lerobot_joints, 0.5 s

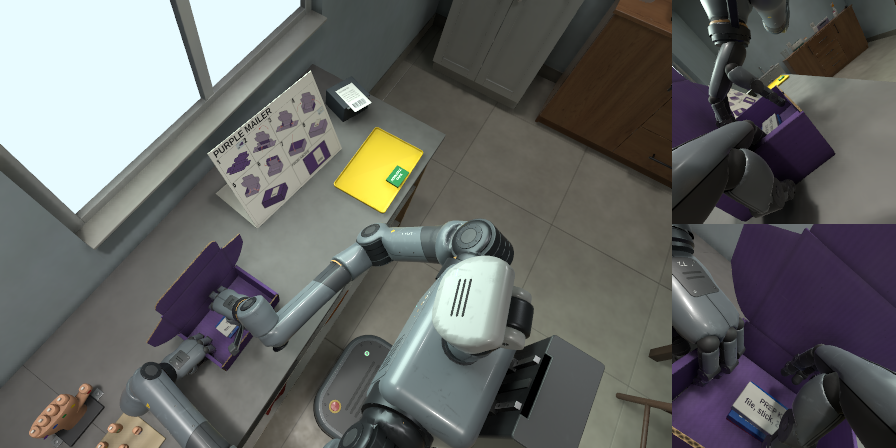R joints 43 7 -69 85 6 -85 80, 523 129 71, 0 -1 -100, 100 -1 0, 90, tips 17 -7 124, 28 100 125, 6 100 125, -17 100 121. L joints 20 38 -14 77 92 -85 -85, 524 247 17, -1 -24 -97, 2 97 -24, 3, tips 17 -40 121, 25 -60 124, 6 -60 125, -14 -61 121. Torso joints 685. Camera 189 248 1232, 19 -40 -90, -83 -55 6
{"right_j1.pos": 43.4, "right_j2.pos": 7.1, "right_j3.pos": -69.0, "right_j4.pos": 85.5, "right_j5.pos": 6.0, "right_j6.pos": -84.8, "right_j7.pos": 80.4, "right_grip.pos": 94, "right_thumb_x.pos": 16.9, "right_thumb_y.pos": -6.8, "right_thumb_z.pos": 123.7, "right_index_x.pos": 28.5, "right_index_y.pos": 100.2, "right_index_z.pos": 125.0, "right_middle_x.pos": 5.6, "right_middle_y.pos": 100.0, "right_middle_z.pos": 124.8, "right_ring_x.pos": -17.3, "right_ring_y.pos": 99.8, "right_ring_z.pos": 121.2, "left_j1.pos": 20.4, "left_j2.pos": 38.4, "left_j3.pos": -14.0, "left_j4.pos": 77.3, "left_j5.pos": 92.3, "left_j6.pos": -84.7, "left_j7.pos": -84.5, "left_grip.pos": 3, "left_thumb_x.pos": 17.0, "left_thumb_y.pos": -40.1, "left_thumb_z.pos": 121.4, "left_index_x.pos": 24.7, "left_index_y.pos": -59.9, "left_index_z.pos": 124.4, "left_middle_x.pos": 5.6, "left_middle_y.pos": -60.0, "left_middle_z.pos": 124.6, "left_ring_x.pos": -13.8, "left_ring_y.pos": -60.8, "left_ring_z.pos": 121.1, "t1.pos": 685.2}

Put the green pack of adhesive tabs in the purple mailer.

{"right_j1.pos": 36.4, "right_j2.pos": 29.7, "right_j3.pos": -62.0, "right_j4.pos": 114.3, "right_j5.pos": 13.2, "right_j6.pos": -83.6, "right_j7.pos": 64.2, "right_grip.pos": 94, "right_thumb_x.pos": 17.0, "right_thumb_y.pos": -5.8, "right_thumb_z.pos": 123.7, "right_index_x.pos": 28.3, "right_index_y.pos": 100.1, "right_index_z.pos": 125.1, "right_middle_x.pos": 5.6, "right_middle_y.pos": 99.8, "right_middle_z.pos": 124.7, "right_ring_x.pos": -17.0, "right_ring_y.pos": 100.0, "right_ring_z.pos": 121.2, "left_j1.pos": 20.6, "left_j2.pos": 37.8, "left_j3.pos": -14.5, "left_j4.pos": 75.4, "left_j5.pos": 92.1, "left_j6.pos": -84.6, "left_j7.pos": -85.6, "left_grip.pos": 0, "left_thumb_x.pos": 19.9, "left_thumb_y.pos": -57.3, "left_thumb_z.pos": 114.7, "left_index_x.pos": 23.6, "left_index_y.pos": -47.2, "left_index_z.pos": 120.5, "left_middle_x.pos": 5.6, "left_middle_y.pos": -52.4, "left_middle_z.pos": 121.4, "left_ring_x.pos": -13.7, "left_ring_y.pos": -57.1, "left_ring_z.pos": 120.0, "t1.pos": 684.8}
